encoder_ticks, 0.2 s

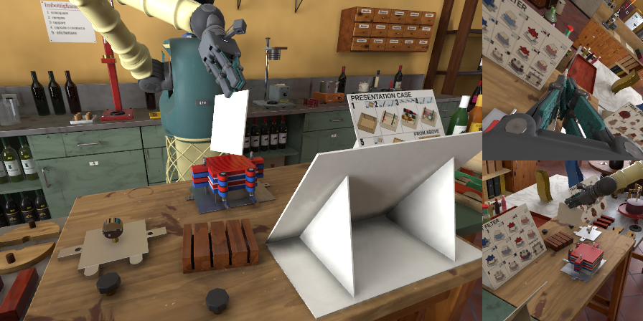R joints 133 22 52 102 68 46 67, 891 5 331, 80 11 -59, 32 -91 25, 3. Torso joints 616. Base. Camera 1468 -117 388, -91 22 -36, 23 97 0
3563,2303,2642,3208,2819,2571,2815,3,616,0,0,2048

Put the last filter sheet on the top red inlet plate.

3582,2329,2636,3258,2755,2539,2784,0,616,0,0,2048
